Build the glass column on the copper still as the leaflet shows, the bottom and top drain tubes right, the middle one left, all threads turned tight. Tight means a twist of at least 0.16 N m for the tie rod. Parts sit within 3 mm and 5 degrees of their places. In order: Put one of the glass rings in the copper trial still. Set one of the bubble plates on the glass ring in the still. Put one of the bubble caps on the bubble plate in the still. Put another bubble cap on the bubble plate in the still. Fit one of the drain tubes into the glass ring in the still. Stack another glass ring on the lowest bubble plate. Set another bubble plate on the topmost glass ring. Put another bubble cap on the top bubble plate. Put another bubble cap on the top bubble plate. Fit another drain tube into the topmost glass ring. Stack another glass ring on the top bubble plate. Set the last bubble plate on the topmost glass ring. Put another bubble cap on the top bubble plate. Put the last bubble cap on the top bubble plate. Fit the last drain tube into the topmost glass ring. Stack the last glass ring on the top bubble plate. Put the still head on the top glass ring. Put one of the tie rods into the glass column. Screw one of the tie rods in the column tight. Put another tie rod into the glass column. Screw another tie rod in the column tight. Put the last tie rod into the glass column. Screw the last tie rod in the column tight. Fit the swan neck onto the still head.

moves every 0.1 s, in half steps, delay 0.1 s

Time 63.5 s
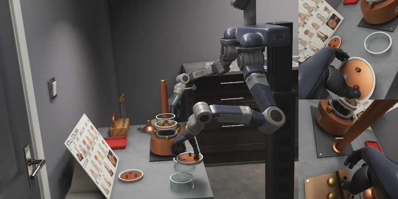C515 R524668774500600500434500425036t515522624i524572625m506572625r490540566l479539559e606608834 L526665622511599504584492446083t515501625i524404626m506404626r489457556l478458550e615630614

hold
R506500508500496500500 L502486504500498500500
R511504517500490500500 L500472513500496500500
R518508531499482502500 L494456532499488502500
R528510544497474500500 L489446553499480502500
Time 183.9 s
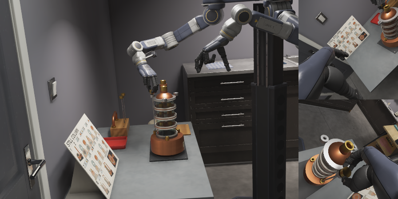C515 R493611715500600500554500416019t513530624i525564625m506564625r490540558l478541553e525558797 L557571616500600500596500472096t515512623i524394624m506394625r490459566l479461560e652550610

R506502502500596500500t506523492r499501499e556536545
R506502502500592500500t505522493i497486496m500489496r499501499l500500499e553548521
R507502501502590501500r499502499
R507502501502590501500
R507502501502594501500
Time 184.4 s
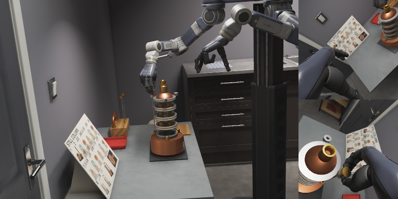C515 R493611715501600500455500411020t514530624i524564626m506564625r490542556l478542551e539568807 L557571616500600500596500472096t515512623i524394624m506394625r490459566l479461560e652550610

R506502500502598501500t505521493i497487495m500490496
R504502498502602501500t505519493
R504502498502606501500i498487496
R504502498502608501500t505522493e476520401
R504500498502608501500t505525491i498485495m499489496
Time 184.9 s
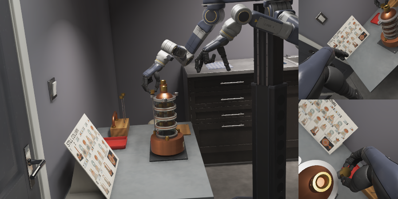C515 R493611715500600499401500486020t515529624i524564625m506563625r490543556l478542551e544582791 L557571616500600500596500472096t515512623i524394624m506394625r490459566l479461560e652550610

R504500498502584501500t502513497i498493498m500494498
R504500498503540500500t500500499i499500500m500501500
Rt500498500i499502500m500502500
R503500500500500500500t501497500i500503500m500503500
Rt501497500i500504500m500503500
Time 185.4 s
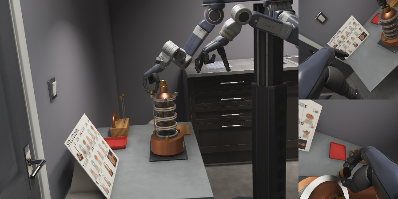C515 R493611715500600500410500544022t514528624i524565626m506565625r490543556l478542551e539583775 L557572616500600500596500472096t515512623i524394624m506394625r490459566l479461560e652550610

Rt501497500m500503500
hold
Ri500502500
Rm500501500r500499502l500499501
Rr500498506l501498505
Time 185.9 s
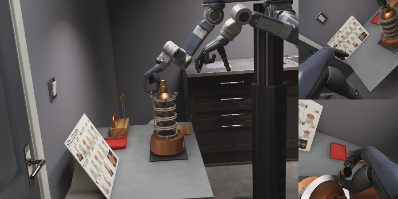C515 R493611714500600500410500544031t515524624i524570626m506569625r490543556l478542551e539583775 L557571616500600500596500472096t515512623i524394624m506394625r490459566l479461560e652550610

Rm500501500r500499505l501499504
Rr501497504l501499506
Rr501498504
Rl500499504
R503498503500492500500r500500502
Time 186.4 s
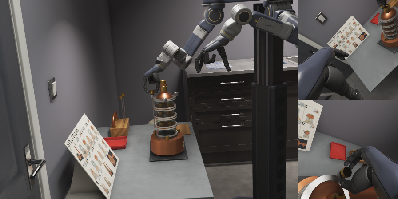C515 R493611714500600500410500544032t515524624i524571626m506570625r491539563l479539558e539583775 L557571616500600500596500472096t515512623i524394624m506394625r490459566l479461560e652550610

R502498504500454500500r499501501e507498545
R502498504500412500500r499501501
R500496506500394500500r500501501e528490594
R502494504498392499500
R502496504498392499500e506460586
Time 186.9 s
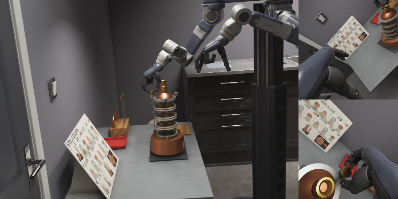C515 R493611715501600501402501479032t515524624i524571626m506570625r490540565l478539560e543582790 L557571616500600500596500472096t515512623i524394624m506394625r490459566l479461560e652550610

R500498503497392500500
R499500504497398500500
R500498503497406500500
R499498502498410499500
R499498502498410499500
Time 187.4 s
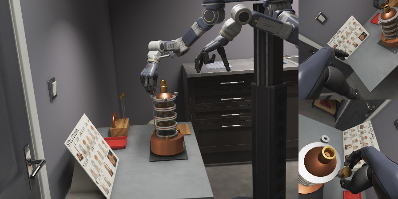C515 R493611715500600501462501407032t515524624i524571626m506570625r490540566l478539560e540569807 L557571616500600500596500472096t515512623i524394624m506394625r490459566l479461560e652550610

R499496502497408500500
R500496500497402500500
R500496500499394502500
R501498498500392500500e435458416
R503498500500392500500
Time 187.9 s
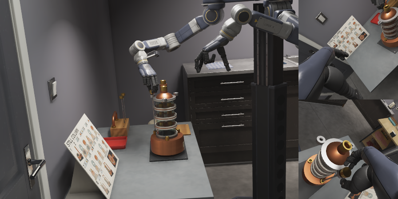C515 R493610715500600500553500415032t515524624i524571626m506570625r490540566l478539560e526560797 L557571616500600500596500472096t515512623i524394624m506394625r490459566l479461560e652550610

R502498501500392500500
R503498500500392500500e461454391
R503498500500392500500
R502498501502392501500t500503500i500494499m500495500
R502502504502392501500e494470414
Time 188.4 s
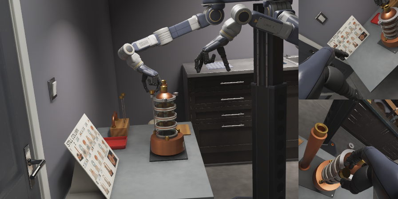C515 R493610715501600499600499503032t515524624i524571626m506570625r490540566l478539560e514548770 L557571616500600500596500472096t515512623i524394624m506394625r490459566l479461560e652550610

R500502503502406501500t500503501i500494500
R500502503502446501500t500503500i500496500m500495500
R500502503t500503500i500501500
Rt500501500i499498500m500499500
R499502504499514502500t501515496i498491498m500495497r500500499l501500499
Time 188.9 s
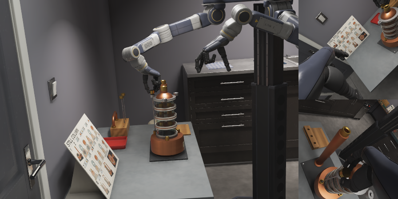C515 R493611715501600500583500555023t515527624i524566625m506564626r490540566l478539560e513544757 L557571616500600500596500472096t515512623i524394624m506394625r490459566l479461560e652550610

R499502504499556502500t502526492i498485496m500489495r500500497l501500497
R500502506500594500500t504534486i498482493m499484492e500520547
R500502506500606500500t505532487r500500497l501500497
R502502504500608500500i497482494m499484493r500500497l501500497
R503502505500610500500t506530488i496483494e523538597
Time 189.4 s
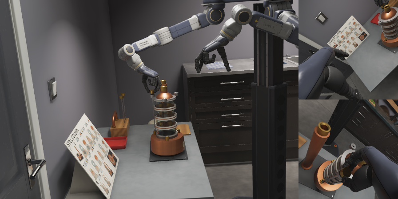C515 R493611715500600500600500499019t513530624i525563625m505564624r490540563l479539557e514548768 L557571615500600500596500472096t515512623i524394624m506394625r490459566l479461560e652550610

R503502505500610500500t506529488m500485494r500500497l500500498
R503502505499608502500t506527490i497484495m500486495r500500497l500500498e547542602
R503502505499608502500t506525491i498485495m501488495
R505502504498610499500t506523492i497486495m501488495r499501498l500501498e563538584
R506502505498608499500t506520493i497487496m501489496
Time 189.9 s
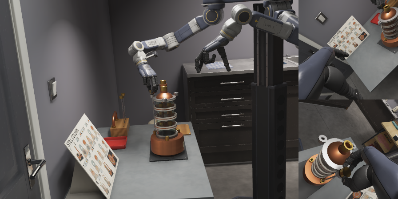C515 R493611715500600501540501408019t513530624i525564626m506564625r491540558l479539553e525559795 L557571616500600500596500472096t515512623i524394624m506394625r490459566l479461560e652550610

R507504504500602500500t505519494i497488496m500490496e565548544
R507504504500596500500t505518494r500501499l500501499e560552522
R507502504500592500500e547546506
R507502501500590500500t505519494i497487496r500502499l500501499
R507502501500596500500t505521493i497485495m499488495
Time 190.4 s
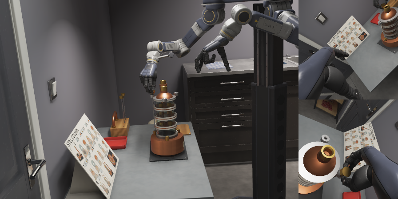C515 R493611715500600500449500414020t515530624i524565626m506564625r490541556l478541551e541570806 L557571616500600500596500472096t515512623i524394624m506394625r490459566l479461560e652550610

R506502500500602500500t505522492l500501500
R506502500502606501500t504523492
R504502498503610500500e487532410
R504502498501610498500i497484495
R504502498502610501500e464502399
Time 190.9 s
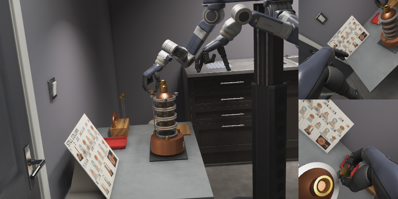C515 R493611715501600500401501485019t516529624i524564626m505563625r490543556l478542551e545583790 L557571616500600500596500472096t515512623i524394624m506394625r490459566l479461560e652550610

R504500498502584501500t502512497i499492498m500495498
R503500500502540501500t501500500i501500500m501500500
R503500500500510500500t500499500i500502500m500501500
Rt501498500i500503500m500503500
Rt501497500i500504500m500503500
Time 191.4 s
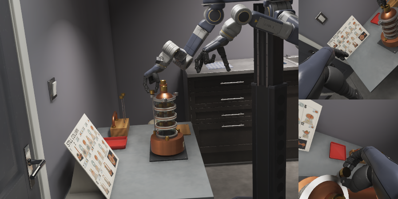C515 R493611715500600500410500544023t515527624i524566626m505565625r490543556l478542551e540584775 L557571616500600500596500472096t515512623i524394624m506394625r490459566l479461560e652550610

Rt501496500i500505500m500505500r500499502l500499501
Rt500497500i500503500m501505500r500497503l501498505
Rt499498500m501503500r500498506l500499503
Rr500499504l501499505
Rl501499504
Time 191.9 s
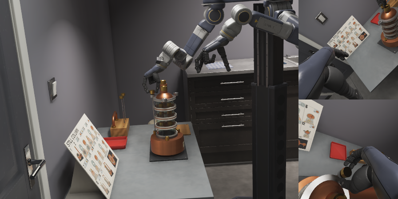C515 R493611714500600500410500543032t516523624i524571626m506571625r490540561l478540555e540584775 L557571615500600500596500472096t515512623i524394624m506394625r490459566l479461560e652550610

Rr500500502
Rr500500502l500499502
Rr500500502l500500502
R500498503500476500500r500500502l500500501
R500498503500430500500r500500502e518502562
R502496504500402500500
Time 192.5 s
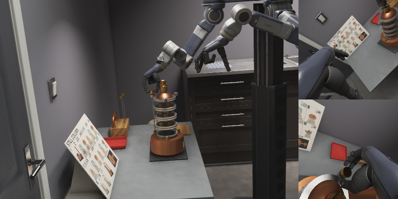C515 R493611714500600500409500541033t515523624i524571626m506571625r490540564l479539559e541584777 L557571616500600500596500472096t515512623i524394624m506394625r490459566l479461560e652550610

R503496505500394500500e528490591
R503496505498390499500
R502498504498390499500e497456581
R499500502497394500500
R499500502497402500500
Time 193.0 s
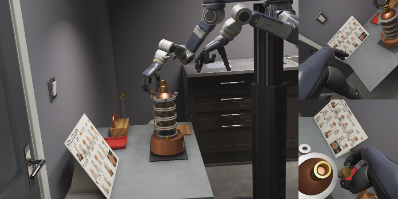C515 R494611715501600501419501441033t515523624i524571626m506571625r490540566l479539559e545578800 L557571616500600500596500472096t515512623i524394624m506394625r490459566l479461560e652550610

R499498502498406499500
R500498503498406499500
R499496502497406500500
R500496500497400500500
R501496498498394499500
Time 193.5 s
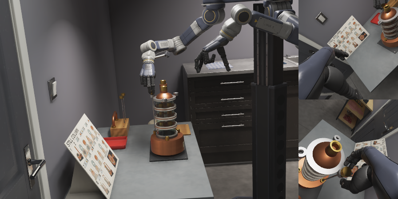C515 R493611716500600501499501400033t515523624i524571626m506571625r490540566l479539559e534565804 L557571616500600500596500472096t515512623i524394624m506394625r490459566l479461560e652550610

R501498498498392499500e433456421
R501498498500392500500
R502498501500392500500
R503498500500392500500e457456393
R503498500500392500500
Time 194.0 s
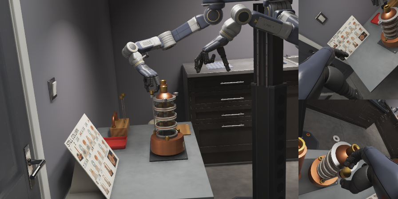C515 R493611715500600500585500448033t515523624i524571626m506571625r490540566l479539559e518554782 L557571616500600500596500472096t515512623i524394624m506394625r490459566l479461560e652550610

R503498503502392501500t500503500i500495499m500497500
R503500503502392501500t500504500i500493499m500496500e491464411
R502502501502396501500t500504500m500496500
R500500503502434501500t500504500i499496500m500496500
R500502503500476500500t500499500i499501500m500496500
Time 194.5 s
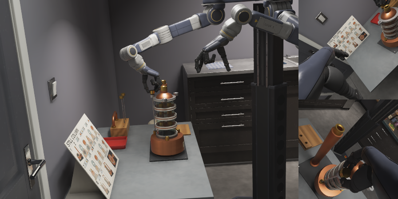C515 R493611715500600500593500537026t515526624i524566625m506568625r490540566l479539559e514545759 L557571616500600500596500472096t515512623i524394624m506394625r490459566l479461560e652550610

R499502504t499500500i499500500m500501500
R499502504500506503500t501512497i499494498m500496498r500500499l500500499
R500502503500542503500t502523493i499488497m500491496r500500497l501500497
R502502504500584500500t502520494i499489497e501518540
R502500504500604500500t503522493i498488497m499489496r500500497
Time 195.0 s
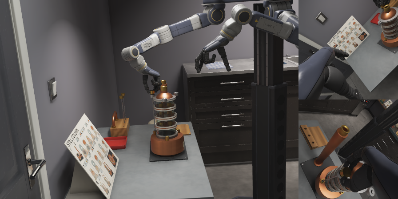C515 R493611715499600500590500543021t515529624i524565625m506565625r490540564l479539558e514545759 L557571616500600500596500472096t515512623i524394624m506394625r490459566l479461560e652550610

R503500505500608500500t504525491i498487496m499488495r500500497l501500498
R503500505497610500500t505528489i498485495m499487495l501500498e521536599
R503500505497608500500t505531487i498484494m500486494r500500497l500500498
R503502505500608500500r500500497l500500498
R505500504500608500500i497484494l500500498e553544592
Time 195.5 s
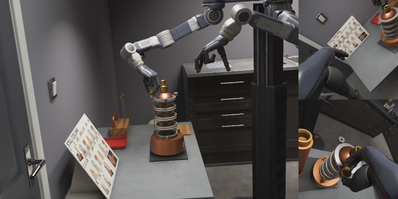C515 R493611715500600500584500445019t514530624i525564625m506564624r490540560l479539555e519554783 L557571616500600500596500472096t515512623i524394624m506394625r490459566l479461560e652550610

R505500504500608500500t506530488r500501498l500501498
R505502504500608500500t506529488i497485495e563536571
R506502502500602500500t506527489m499486494l500501499e565544547
R506502502500596503500t506526490i497486495m499487495r499501499l500501499e563552524
R504502501502594501500t506525490
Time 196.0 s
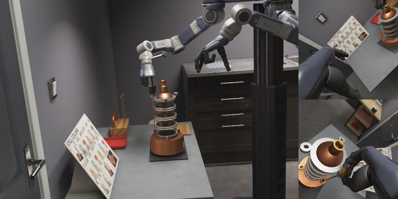C515 R493611715501600500506500400019t513530624i525564625m506565625r491540557l479540552e535566804 L557571616500600500596500472096t515512623i524394624m506394625r490459566l479461560e652550610

R504502501500594500500i497486495m500488495r499501499l500501499
R504502501502596501500t506524491r500502499
R504500501502600501500
R503500500502606501500t505526490i497484495
R504500498502608501500
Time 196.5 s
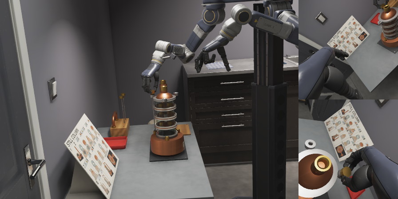C515 R493611715501600499418500443020t515530624i524565625m505564624r490543556l478542551e547580800 L557571616500600500596500472096t515512623i524394624m506394625r490459566l479461560e652550610

R503500500502608501500e473516407
R501500498503608500500
R501500498503592500500t502516495i499490497m500493497
R503500500503550500500t500503500i500499500m500499500
Rt500499500i500502500m500501500
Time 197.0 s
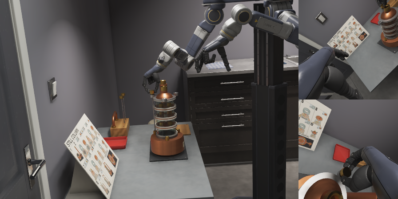C515 R493611715500600499408501538020t515530624i523565625m505564624r490543556l478542551e542585776 L557571616500600500596500472096t515512623i524394624m506394625r490459566l479461560e652550610

R503500503502500501500t501498500i500503500m500502500
Rt501497500i500504500m500503500
Rt501497500i500504500m500504500
Ri500502500
Rt500497500r500498504l500498504
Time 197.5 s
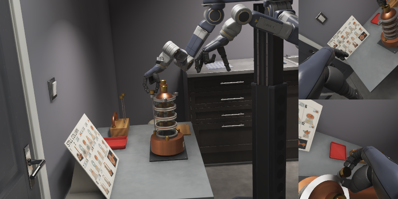C515 R493611715500600500410500544028t515526624i524570626m505568625r490543556l478542551e542585774 L557571616500600500596500472096t515512623i524394624m506394625r490459566l479461560e652550610

Rt500498500m501501500r500499504l500499503
R500498503r500498507l501498506
hold
Rr500500504l500500503
Rr500500502l500500502
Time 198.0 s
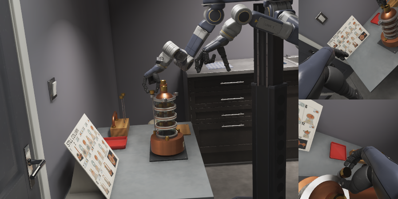C515 R493611715500600500410500543032t515523624i524570625m506570625r490540563l479539557e542585774 L557571616500600500596500472096t515512623i524394624m506394625r490459566l479461560e652550610

R502498501500482500500r500500502l500500502e499496517
R502498501500440500500
R500496506500406500500r500500501e531502581
R503496505500394500500
R503496505498392499500e517480585
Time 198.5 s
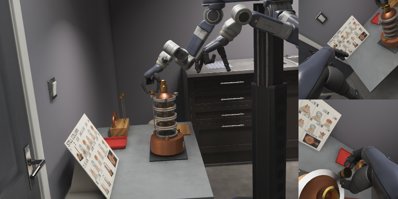C515 R493611715500600500400500504032t515523624i524570625m506570625r490540565l478539559e545585784 L557572615500600500596500472096t515512623i524394624m506394625r490459566l479461560e652550610

R502498504498390499500
R500498503497392500500
R499498502497398500500
R499498502498402499500
R499498502498402499500
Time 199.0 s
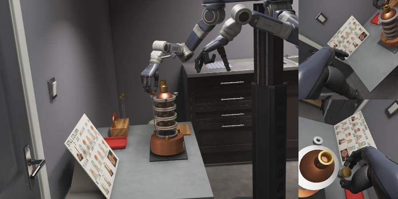C515 R493611715500600501437501422032t515523624i524570625m506570625r490541566l478539559e544575804 L557571616500600500596500472096t515512623i524394624m506394625r490459566l479461560e652550610

R499498502497400500500
R500496500497398500500
R501496498498394499500
R501496498498392499500e431452424
R501498498498392499500
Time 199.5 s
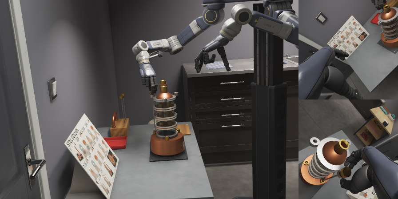C515 R493611715500600501538501408032t515523624i524570625m506570625r490541566l478539559e528563797 L557571616500600500596500472096t515512623i524394624m506394625r490459566l479461560e652550610

R503498500500392500500
R503498500499392502500e456450397
R502498501500392500500
R503498503502392501500t500503500i500496500m500498500
R503500503502392501500t500504500i500495500m500496500
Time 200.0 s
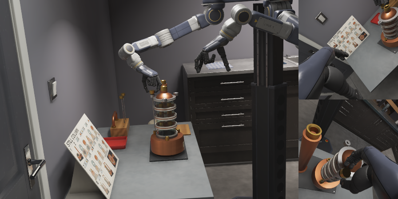C515 R493611715501600499599499487032t515523624i524570625m506570625r490541566l478539559e515550771 L557571616500600500596500472096t515512623i524394624m506394625r490459566l479461560e652550610

R502502501502396501500t500504500i500495500e497470429
R500502503502434501500t500504500i500495500m500496500
R499500504502476501500t500499500i500499500m500496500
R500502506m500496500
R500502503499506502500t501511498i499493498m500497499r500500499l501500499
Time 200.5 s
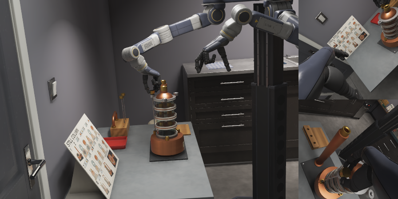C515 R493611715500600500584500554024t515527624i524566626m506566625r490541566l478539559e514544757 L557571615500600500596500472096t515512623i524394624m506394625r490459566l479461560e652550610

R500502503499542502500t502525493i498486496m500491496r500500497l501500497
R500502503500584500500t503534486i497481493m499485493
R502502504500604500500t504529489i497483494m499486494r500500497l501500497e504526564
R503502505500608500500t505531487i497482493m499485493r500500497l500500498
R503502505498608499500t505530488m500486494l500500498e521536596
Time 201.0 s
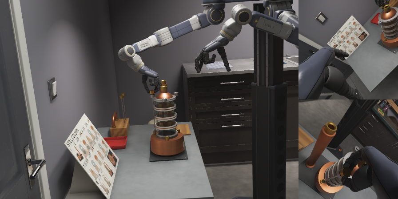C515 R493611715500600500599500515020t514530624i524564625m506564625r490540563l479539557e514549766 L557571615500600500596500472096t515512623i524394624m506394625r490459566l479461560e652550610

R503502505499610502500t505529488i498483494m500487494r500500497l500500498
R505502504500610500500t505527489i498484494l500501498
R503502503498608499500t505526490i498485495m500488495r500501497l500501498e558548590
R503502503499608502500t505525491m500489495l500501498
R505502504502608501500i497486495l500501498
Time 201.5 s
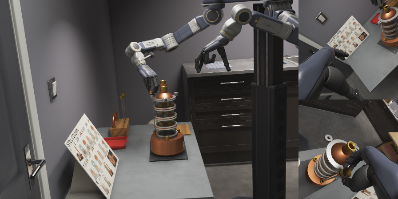C515 R493611715500600501563500422019t514530624i524564625m506564624r490540559l479540553e525560793 L557571616500600500596500472096t515512623i524394624m506394625r490459566l479461560e652550610

R505502504500604500500t505524491r499501498e562534554
R505502504499598502500
R506502502499594502500
R504502501500594500500t506526490i498484495m499487495r500501499l500501500
R504502501500596500500t506528489i498483494
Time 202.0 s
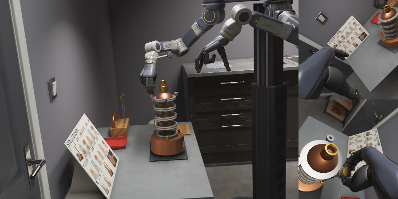C515 R493611715500600500461500408020t514530624i523564625m506565624r490542556l478541551e541570806 L557571616500600500596500472096t515512623i524394624m506394625r490459566l479461560e652550610

R504502501502602501500
R504502498502606501500
R504500498502608501500e491536414
R503500500502610501500t505527489
R503502500502610501500e465504402
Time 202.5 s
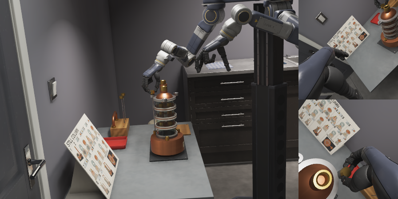C515 R493611715501600500402500481019t515530624i524564625m505564624r490543556l478542551e546583791 L557571616500600500596500472096t515512623i524394624m506394625r490459566l479461560e652550610

R503500500502592501500t503516495i498490497m501493497
R503500500502548501500t500503500i500498500m500499500
R502500501500514500500t500499500i500501500m500501500
Rt501498500i500503500m499502500
Rt501497500i500504500m500503500
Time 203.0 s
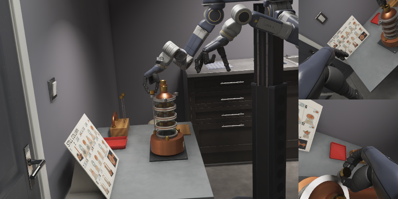C515 R493611715500600500410500544022t514528624i525565626m505565625r490543556l478542551e541584775 L557571616500600500596500472096t515512623i524394624m506394625r490459566l479461560e652550610

Rt501497500i500504500m500504500
Rt500497500i500503500r500500501
Rt500498500r500497503l500500503
Rm501501500r500498506l501498505
R503498503i499500500r500499504l501497506
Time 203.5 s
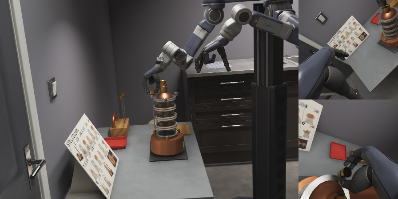C515 R493612715500600500410500544031t515524624i524570626m505569625r490542557l478542552e541584775 L557571616500600500596500472096t515512623i524394624m506394625r490459566l479461560e652550610

Rr500500506l501498504
Rl500500502
Rr500500504l500500502
R500498503500482500500
R500498503500440500500e516502553
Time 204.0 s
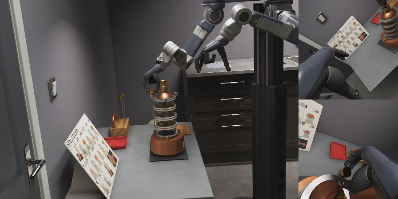C515 R493611715500600500410500543031t514524624i523570626m506570625r490540565l478540558e541584775 L557571616500600500596500472096t515512623i524394624m506394625r490459566l479461560e652550610

R502498504500406500500
R503496505500394500500e528492591
R503494505500392500500
R500496506498390499500
R499498502498394499500e481444570
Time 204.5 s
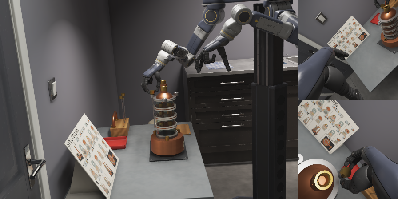C515 R494611715500600501407501463031t515524624i523570626m506570625r490540566l478539559e546582795 L557571616500600500596500472096t515512623i524394624m506394625r490459566l479461560e652550610

R499500502497400500500
R497500503497404500500
R497498503498406499500
R499496502498406499500
R500496500497402500500
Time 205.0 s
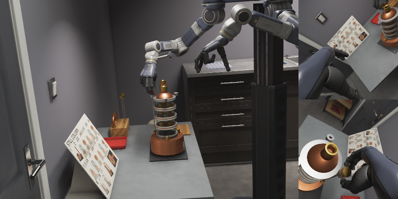C515 R493611715500600501477501403031t515524624i523570626m506570625r490540566l478539559e538567806 L557571616500600500596500472096t515512623i524394624m506394625r490459566l479461560e652550610

R501496498497396500500
R503498500498392499500
R503498500500392500500e434454411
R501498498500392500500
R502498501500392500500
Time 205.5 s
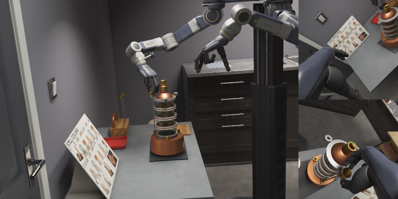C515 R493611715500600500570500428031t515524624i523570626m506570625r490540566l478539559e522557789 L557571616500600500596500472096t515512623i524394624m506394625r490459566l479461560e652550610

R502498501500392500500e467454394
R502498501502392501500t500501501i500498500
R502498501502392501500t500504501i500495500m500496501
R503502503502392501500t501505500i500495500e498472425
R500502503502424501500t500507500i500494500m500496501
